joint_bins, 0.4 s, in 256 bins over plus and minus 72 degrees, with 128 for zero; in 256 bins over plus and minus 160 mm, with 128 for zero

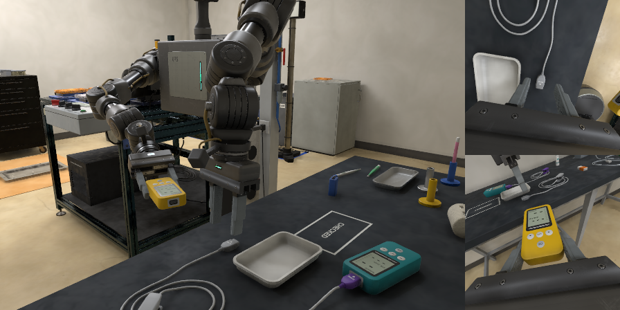R joints 71 -18 -96 65 -15 -18 -100, 517 356 32, 31 84 -44, 94 -34 0, 65. L joints -57 137 5 68 -31 40 -64, 563 620 56, 9 0 -100, -10 -99 0, 48. Torso joints 674. Camera 980 1031 352, -70 -66 -28, -69 73 0

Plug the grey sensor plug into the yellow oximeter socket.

128 128 128 128 128 128 128 127 120 126 131 126 132 124 130 96 128
